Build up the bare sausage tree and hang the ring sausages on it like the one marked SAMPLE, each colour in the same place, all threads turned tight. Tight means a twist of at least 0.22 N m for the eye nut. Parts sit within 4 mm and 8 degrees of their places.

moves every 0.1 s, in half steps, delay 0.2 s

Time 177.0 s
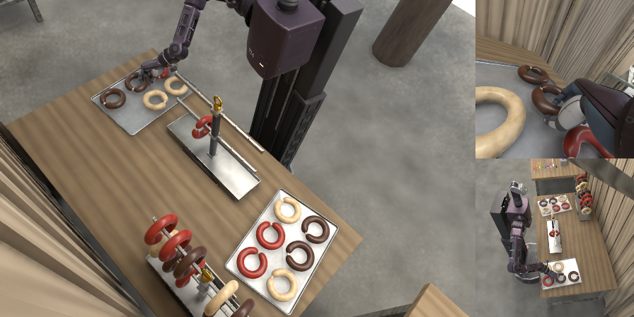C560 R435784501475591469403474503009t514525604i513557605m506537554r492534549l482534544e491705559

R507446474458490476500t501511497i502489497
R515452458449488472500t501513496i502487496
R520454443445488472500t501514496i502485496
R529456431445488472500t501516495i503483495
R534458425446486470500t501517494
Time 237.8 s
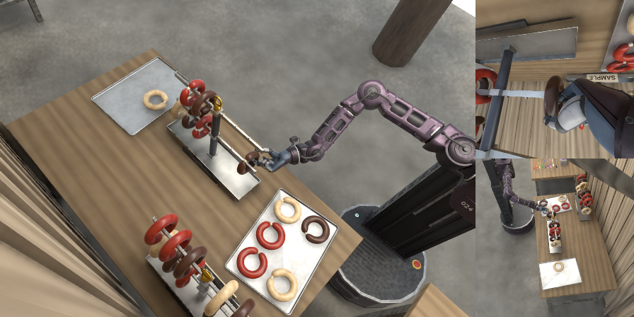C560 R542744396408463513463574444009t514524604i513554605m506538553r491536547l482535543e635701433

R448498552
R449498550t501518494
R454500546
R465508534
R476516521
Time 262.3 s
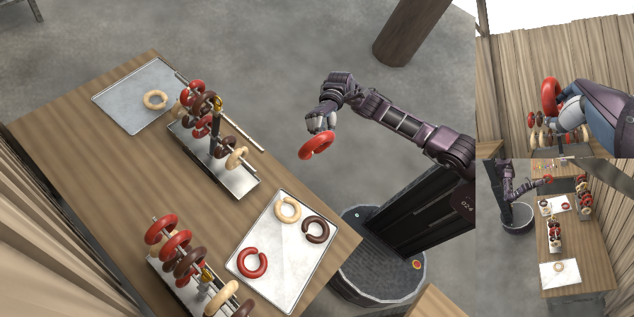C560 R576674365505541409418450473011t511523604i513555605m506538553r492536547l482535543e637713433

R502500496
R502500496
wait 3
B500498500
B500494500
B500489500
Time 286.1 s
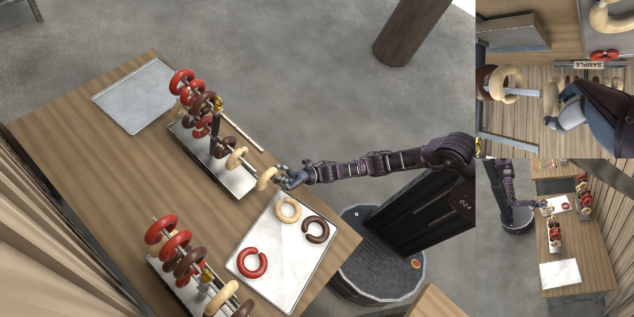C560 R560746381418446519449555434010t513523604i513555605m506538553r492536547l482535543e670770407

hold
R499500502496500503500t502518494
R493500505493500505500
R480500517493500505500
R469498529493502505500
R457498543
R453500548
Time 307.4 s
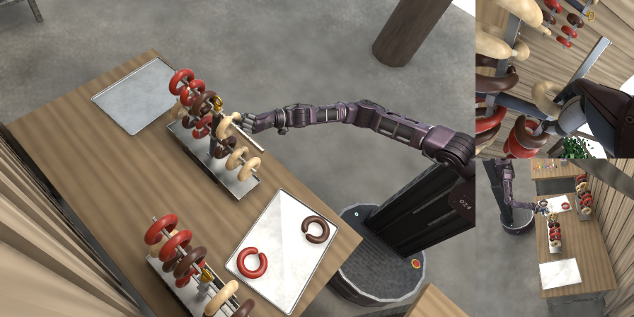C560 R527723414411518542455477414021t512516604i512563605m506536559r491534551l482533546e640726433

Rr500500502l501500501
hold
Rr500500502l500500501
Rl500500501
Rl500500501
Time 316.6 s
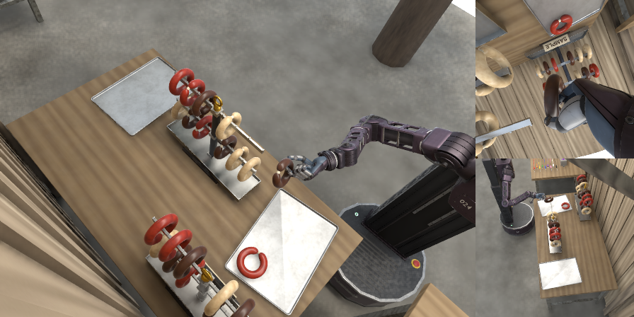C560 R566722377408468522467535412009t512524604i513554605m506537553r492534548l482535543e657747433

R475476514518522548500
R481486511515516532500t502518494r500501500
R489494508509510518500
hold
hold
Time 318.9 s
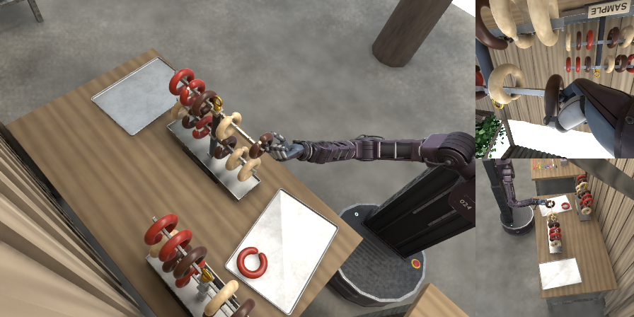C560 R549715394430436533440527425009t513524604i513554605m506537553r492536547l482535543e654758416

R457502541t501518494
R466510532
R478518516
R488522505
R496520495
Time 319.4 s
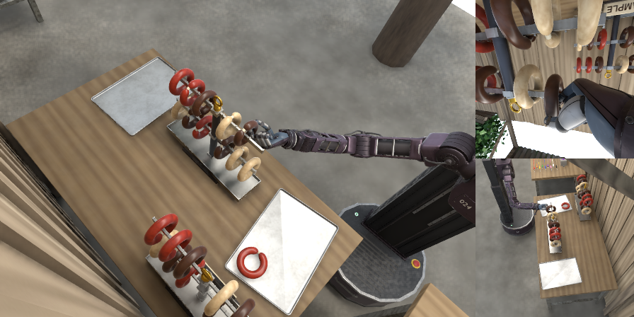C560 R539716403430436533440527425009t512524604i513555605m506537553r492536547l482535543e647753416

R498514495t502514496i502486496
Rt501505499i501495499
Rt500499500i500501500
R503498499t500497500i500503500
Rt500496500i500505500
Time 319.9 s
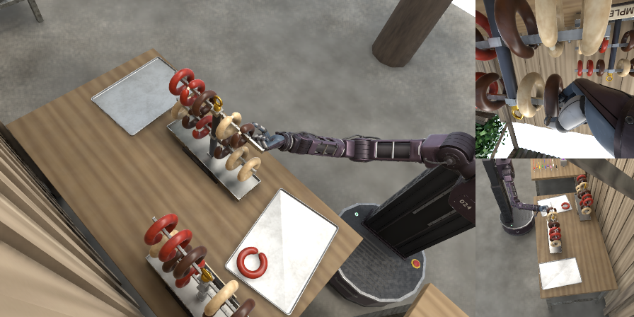C560 R537720404430436533440527425010t511523604i513555605m506537553r492536547l482535543e647755413

Rt501493500i500507500m500499504r500500501l500499503
Ri500506500m500499506r500498505
Rt501497500m500499507r500499504l501498505
Rt501499500i500501500m499500505l500500503
Rm499500504r500500502l500500502
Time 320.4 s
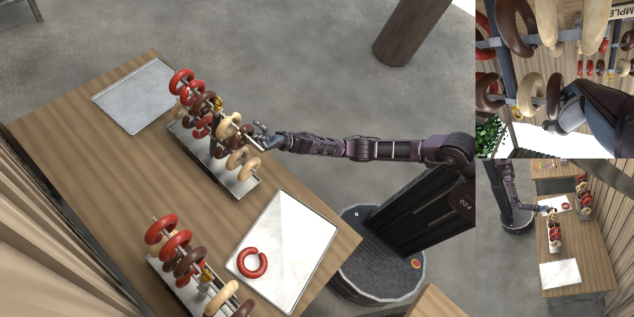C560 R537720404430436533440527425021t512516604i513563605m506536557r492534550l481534545e647755413

Ri500499500l500500501
Rr500500502l500500501
Rl500500501
Rr500500502
Rr500499502l501499501
hold
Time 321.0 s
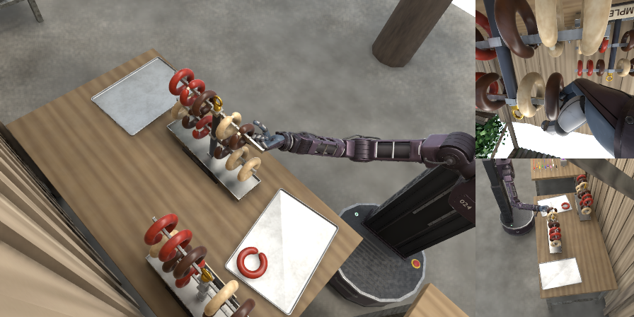C560 R537720404430436533440527425021t513515604i513563605m505536562r492534554l481533549e647755413

R504500497
R505498496
R512498490
R523498481
R541500478
R559498485
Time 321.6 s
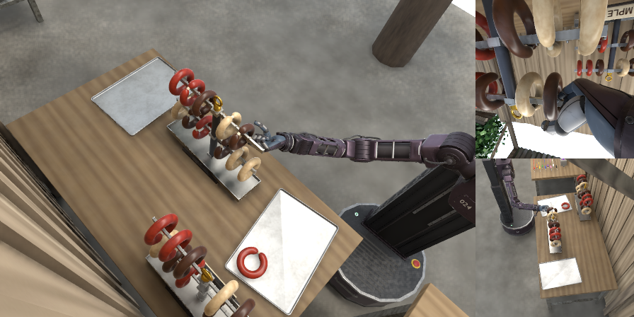C560 R538720403430436533440527425021t513515604i513563605m505536562r492533555l482532550e647755413

R576498496499498497500t500499500i500501500
R586498504498498495500
R582502497492496485500e562492563
R567508478485494468500t500499500i500501500e541468573
R544520446479490453500e505448565
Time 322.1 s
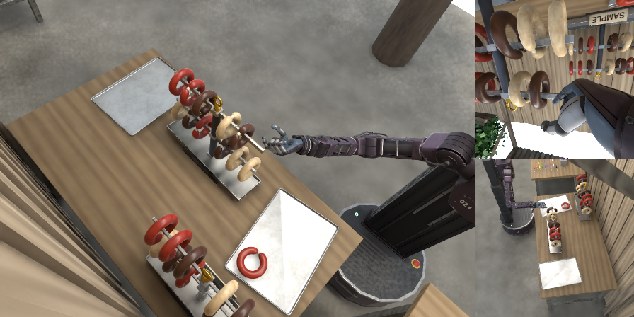C560 R553720401428439533442528424022t512515604i513564605m505536562r492533555l482532550e658758420

R518534413478488446500
R498546386479486444500
R484552373480488447500
R478554367482490452500
R476554366483490455500
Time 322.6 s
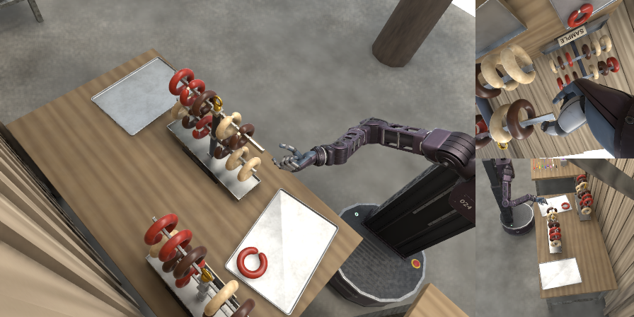C560 R559729384408477533461534414023t512514604i513565605m505536562r492533555l482532550e658749431

R478554367485490459500e426496417
R480554368485490459500e438506403
R482556365484490460500
R484556366486490461500
R485558364486490461500
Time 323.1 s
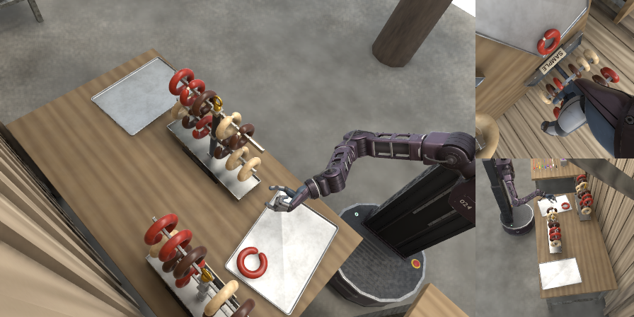C560 R554743353405514527479533408024t512514604i513565605m505536562r492533555l482532550e639747414

R486560365484490460500
R489562368482490457500
R491566374482490452500
R492564388482490448500
R493562409482490448500
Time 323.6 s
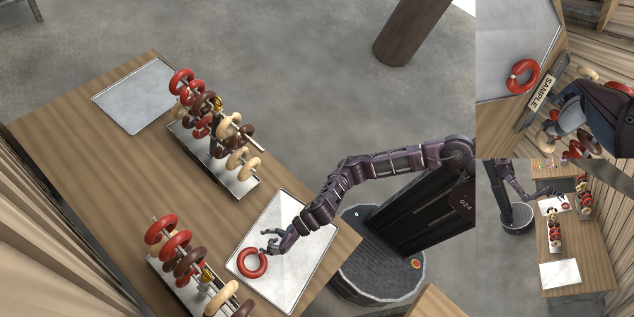C560 R550757324412544518493526404024t512514604i513565605m505536562r492533555l482532550e630747387

R495546439483490458500
R499528468488494471500
R502510487491496486500
hold
R503500499498500499500
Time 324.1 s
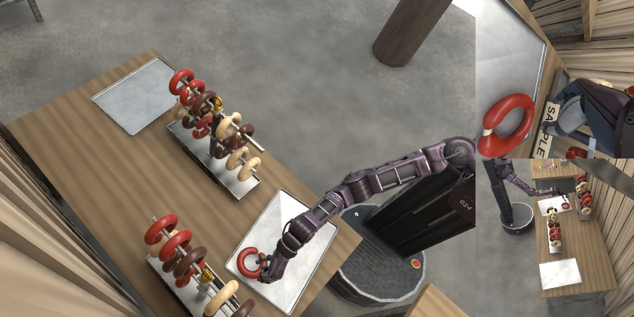C560 R549771305434575505508513401024t512514604i513565605m505536562r492533555l482532550e626739366

hold
hold
R501506503
R500516504502500501500
R500536504
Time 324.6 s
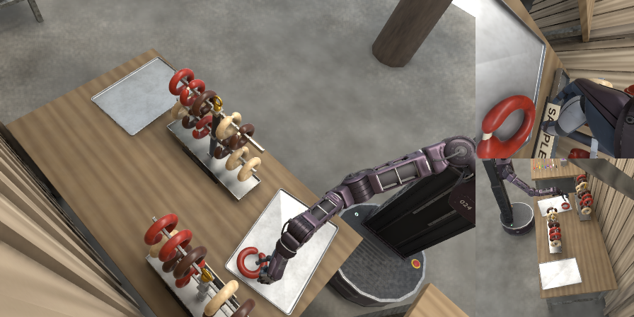C560 R549772305435576504508512401024t512514604i513565605m505536562r492533555l482532550e626739365

R501552503
R502558501
R503552499
R503536499
R503524499
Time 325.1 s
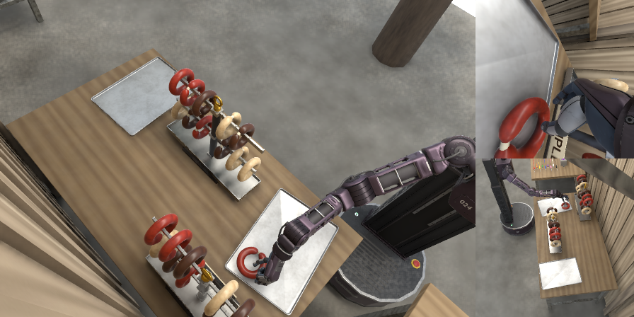C560 R549782305435576504508513401024t512514604i513565605m505536562r492533555l482532550e627740364

R502510501
hold
hold
Rt500505500i500495500
hold
Rt500505500
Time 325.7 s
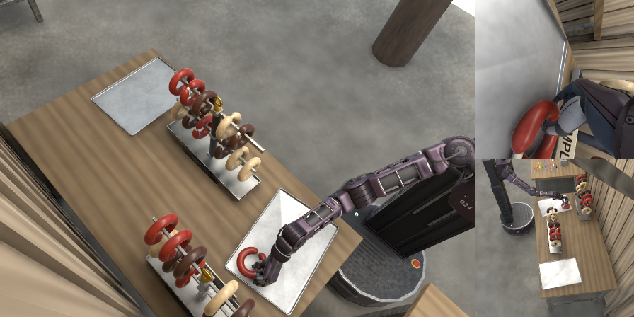C560 R549787305435576504508513401023t512514604i513565605m505536562r492533555l482532550e628740362

Rt500504500i500495500
Rt500504500
Rt500504500i500496500
Rt500504500i500495500
Rt500501500i500499500
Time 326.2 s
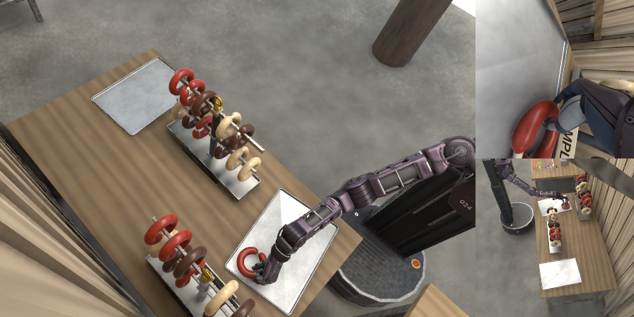C560 R548787305435576504508513401013t513521604i513558605m505536562r492533555l482532550e628740362

Rt501507498i501492498m500501499r500501499
Rt501515495i502485495m500500498r500500498l500500498
Rt502519494i503481494m500500497r500500497
Rl501500498
Ri502482494m500500497r500500498l501501498
Rt501518494r500500498
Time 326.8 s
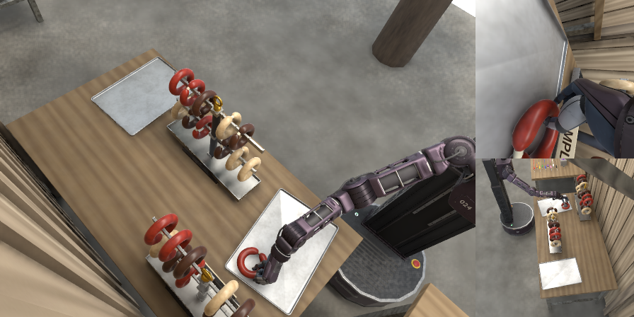C560 R548787305435576504508513401010t513523604i513556605m505536560r492534554l482533548e628740362

Rm500500497r500500498l500500498
hold
R503496499m500500497r500500498l500500498
R503492499
R503478499
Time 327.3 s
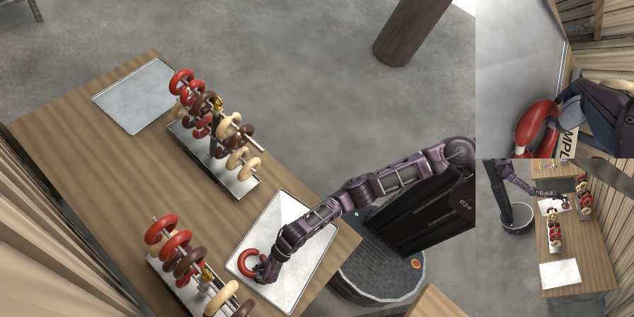C560 R548787305435576504508513401009t513524604i513555605m505536556r492533550l482533545e628740362

R504460502m500501499r499501498l500501499
R505442503503502508500
R506430505507504517500
R507426513514508530500
R509430522521512542500e513530531
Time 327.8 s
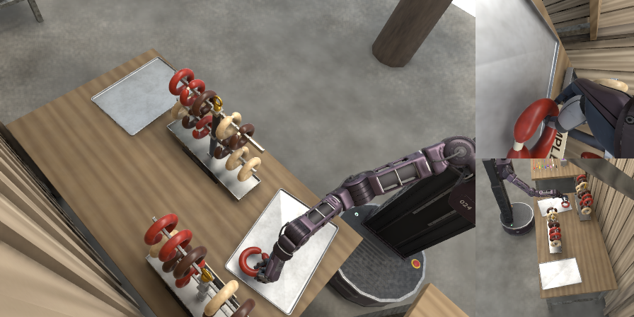C560 R549779306433574505507514401009t514524604i513555605m505537554r491534548l482534544e628741365

R513430536525516551500t499517495i503482494m500501499r500501499l500501499
R515432550525516556500
R514430565525516556500
R512432578525516556500
R509428588528518555500
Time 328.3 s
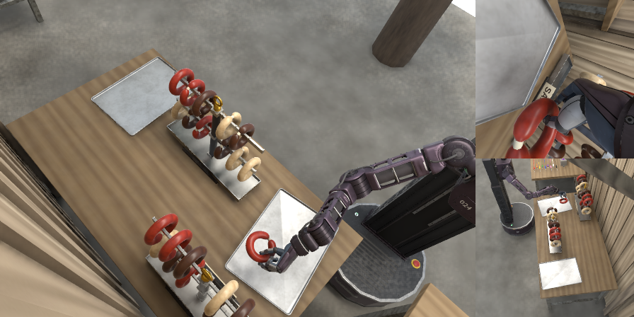C560 R550762314413543524489530405010t514524604i513555605m505538553r491535547l482535543e630747374

R508426594527516557500
R503422598528516555500t497517494r500501500
R500420601528516555500
R495420601528516555500
R492422599527516557500
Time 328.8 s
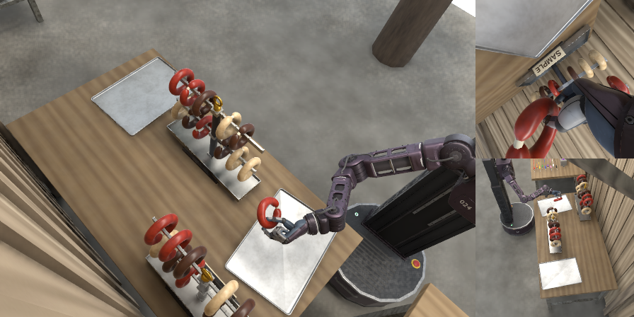C560 R551743336408494540461538416010t514524604i512555605m505538553r492536547l482535543e633750390

R486428592527516557500
R480436587527516557500
R475450575525516551500
R472466562523514548500
R477480544517510536500
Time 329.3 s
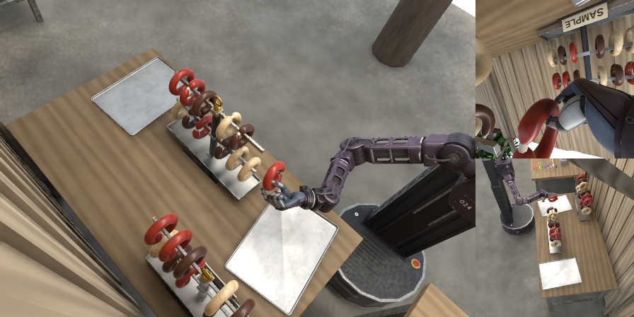C560 R548725359427447544435531431009t512525604i512556605m505538553r492536547l482535543e635747406

R487490525511506522500
R495494509506502510500
Rt501516495i503481493
hold
hold
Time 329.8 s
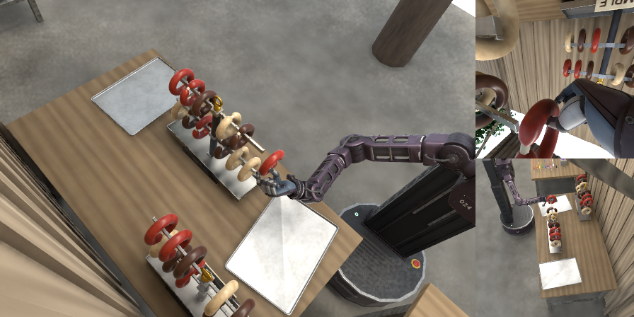C560 R545721367443428541426523437009t511525604i512556605m505538553r492536547l482535543e635746408

R504496502495500497500
R503496504491500495500
R494496512488500492500
R482498522488500492500
R465496538491500495500
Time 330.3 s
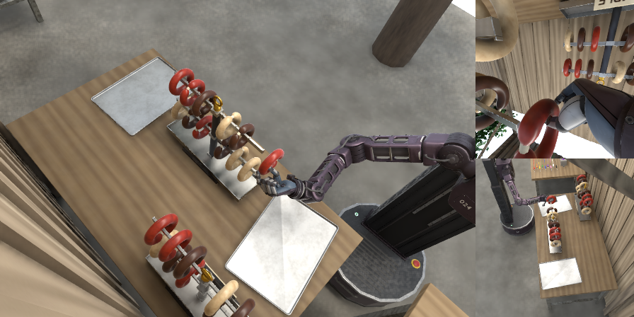C560 R545721367442431543426522437009t512525604i512555605m505538553r492536547l482535543e635746408

R456498547495500497500
R455500549
R463504542
R478512529
R491520518
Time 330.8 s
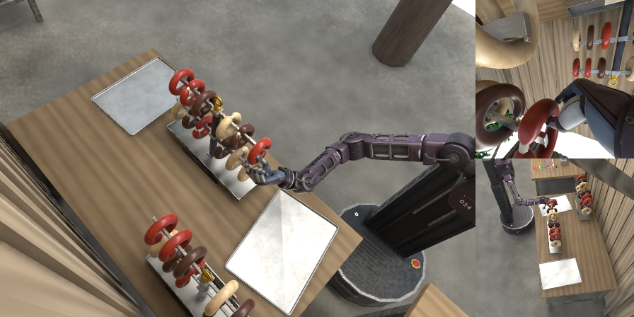C560 R536721376440435547427521435009t512525604i512555605m505538553r492536547l482535543e633743409

R501520507
R504514505t501512496i503485495
R504506500t500504499i501495499
Rt500499500i500501500
Rt500497500i500503500
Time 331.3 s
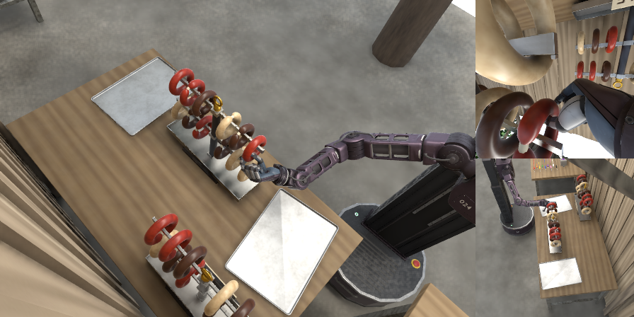C560 R533725380440435547427521435010t512524604i513555605m505538553r492536547l482535543e633743410

Rt500495500i500505500
Rt500492500i500507500m500499504r500500503l500499503
Rt500494500i500505500m500498506r500499503
Ri500502500m500498506r500498506l501498505
Rm500500505l500500503
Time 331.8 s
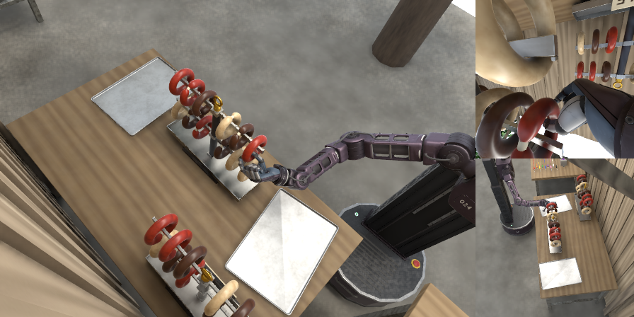C560 R533725380440435547427521435020t512518604i513563605m505537555r492536548l482534544e634743410

Rm500500504r500500503
Rr500500502l500500501
Rm500500502r500500502l500500501
hold
Rl500500501
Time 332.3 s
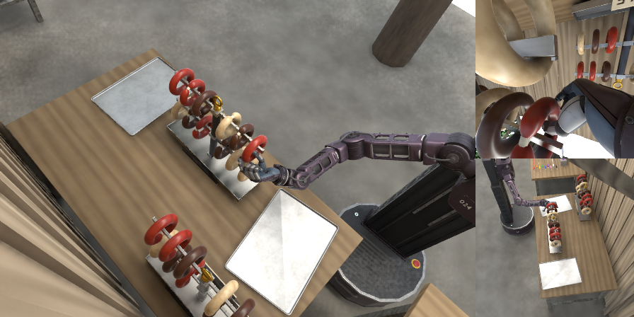C560 R533725380440435547427522435022t512515604i513563605m505536562r492534554l482534548e634743410

hold
R501500498l501499501
R498504495
R496504494t501504501i500495500
hold
Rt501504500i500495500
Rt500505500i500494500
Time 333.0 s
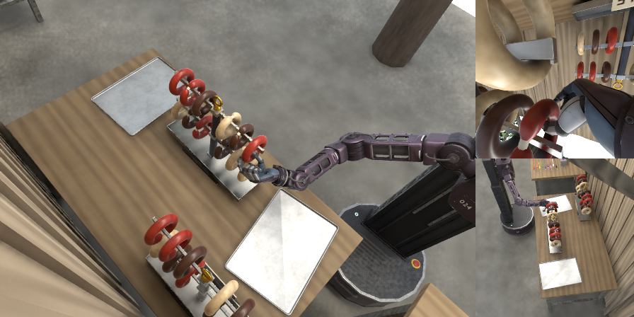C560 R533726380440435547427521435021t512516604i513563605m505536562r492534555l482533550e633743409

Rt500505500i500494500
Ri500496500
Rt500504499i500494499
Rt501511497i502487496m500500498r500500498l500500499
Rt502518494i503481493m500500497l500500498
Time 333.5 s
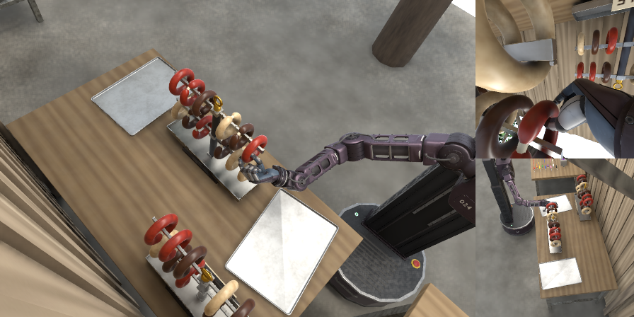C560 R533726380440435547427522435013t513521605i513557606m505536562r492534555l482533550e633743408

Rt502519494i503481493r500500497
R503496499t502521493i503481493m500500497l501500498
R503490499r500500498l501501498
R503486499m500500497r500500498
R503482499r500500498l500500498
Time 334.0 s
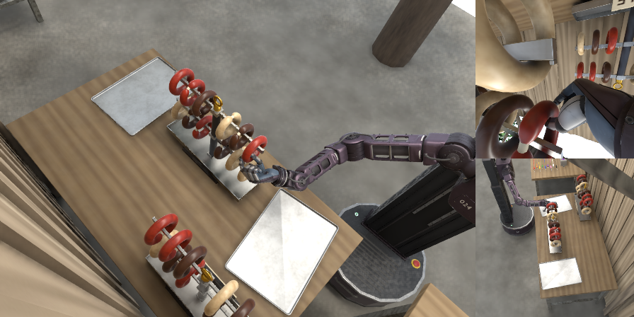C560 R533726380440435547427522435010t513522604i513554605m505536559r492534553l482533548e633743409

R503484499
Rt499518494i503481493m500500497r500500498l500500498
R503494499
hold
Rm500501499r500501498l500501499
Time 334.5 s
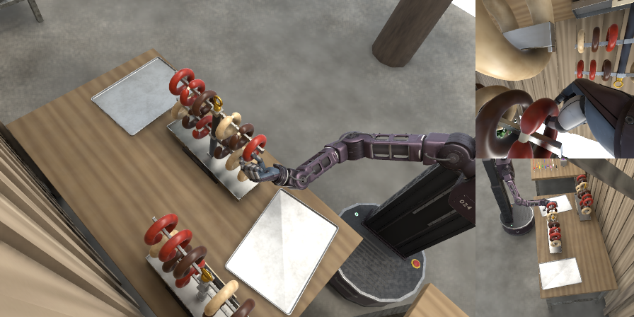C560 R533723380440436547427521435009t514524604i513554605m505536556r492534550l482533545e633742409

hold
R503496499498500504500
R501494498495500506500
R501492498490500511500
R501490498486500515500
R502490496485502517500t499518494m500501499r499501499l500501499
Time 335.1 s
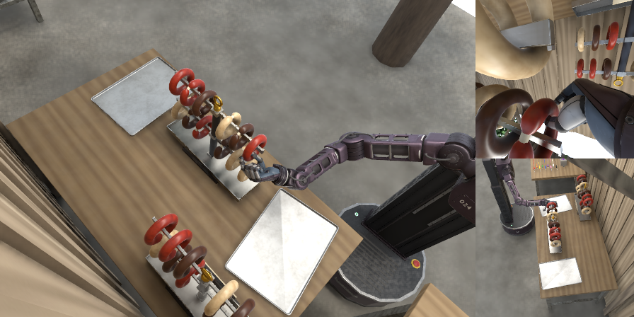C560 R533723380441435547426520435010t514524604i513554605m505537553r492535548l482535543e633743408

R500490496485502517500
R499494497486502515500
R501498498488500514500
R503504499494500508500
R503506499t499514496i503485495
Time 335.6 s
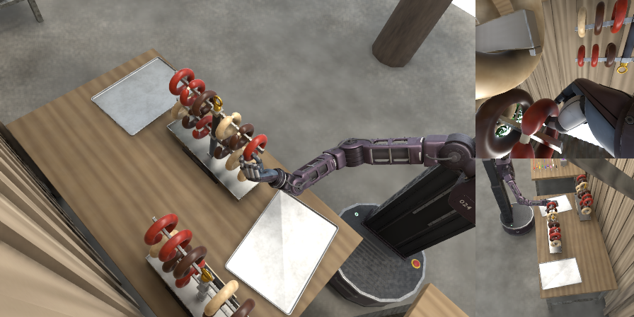C560 R533721379450435557424502435010t514524604i513554605m505538552r491536547l482535542e631744402

R503504499497500501500t500505499i501495499
Rt500499500i500501500
R503498499500500500500t500497500i500503500
Rt500495500i500504500
Rt499493500i500507500m500499504r500500503l500499503
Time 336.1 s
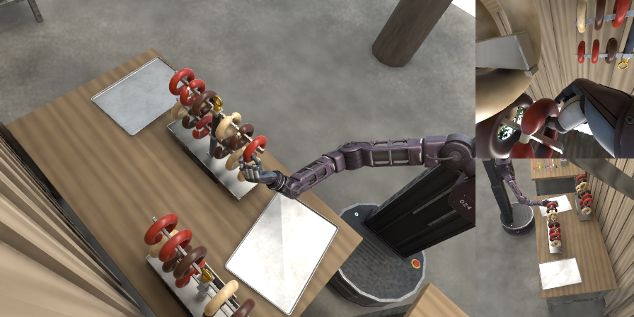C560 R533722379452435559424496435012t514523604i513556605m505538552r491536547l482536542e631744400

Rm500499505r500499503
Rt499497500i500503500m500498507r500498506l500499504
Rm500499506r500500504l501498503
Rr500500503l501498503
Rm500500503r500500502l501499502
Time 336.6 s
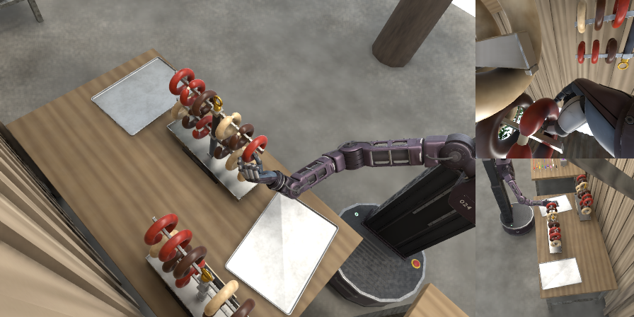C560 R533722379452435559424497435022t513515604i513563605m505537557r491534550l481534545e631744400

hold
Rr500500502l500500502
hold
Rr500500501
hold
R506498496
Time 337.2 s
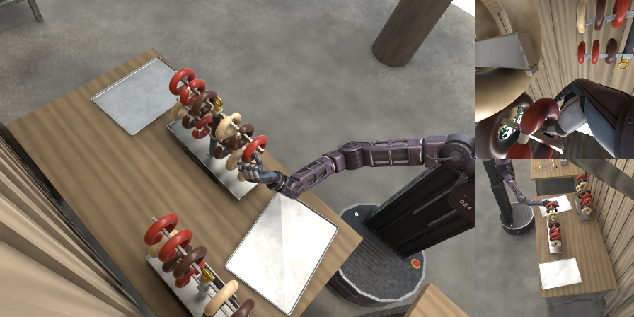C560 R533722379452435559424497435022t513515604i513563605m505536562r491534555l482533550e631744400

R512498490
R521498481
R522498466
R518498448
R507498434
R497496422498498499500
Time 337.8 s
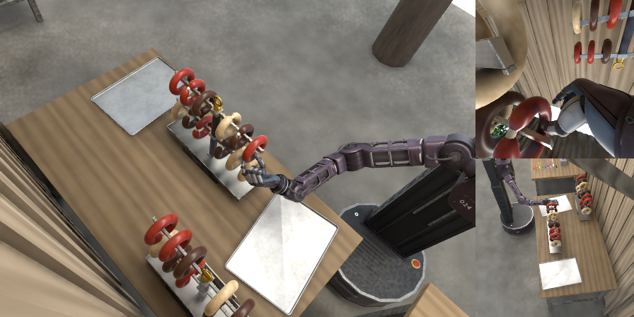C560 R536722375452435559424497435022t513515604i513563605m505536562r491534555l482533550e632746400

R496492424496492495500
R503482434490480488500
R515468454487470482500
R530454473484464478500
R540442487486464479500e509494565
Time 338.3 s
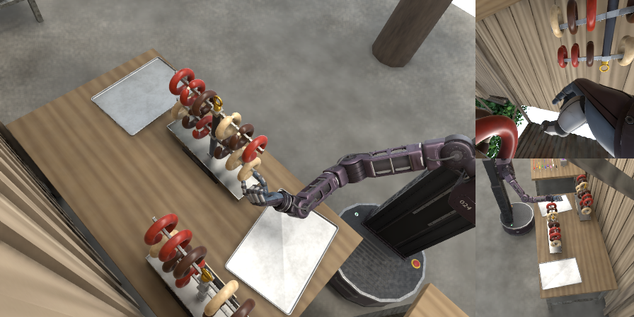C560 R535721358445440558429497429022t513515604i513563605m505536562r491534555l482533550e630747389

R546436494487466482500e503480573
R549432501490468484500
R553432502493472483500
R559428503496472482500
R567426505497474480500
